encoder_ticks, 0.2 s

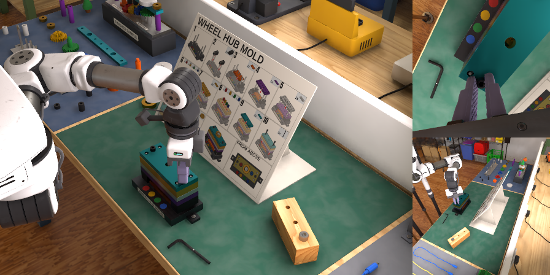R joints -69 89 79 134 83 98 158, 579 14 993, 0 0 -100, 69 73 0, 12. Torso joints 677. Base. Camera 55 -748 1861, 47 61 -64, 79 -61 0
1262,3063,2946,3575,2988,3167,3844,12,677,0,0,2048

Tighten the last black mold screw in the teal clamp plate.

1261,3067,2946,3574,2985,3164,3784,22,677,0,0,2048
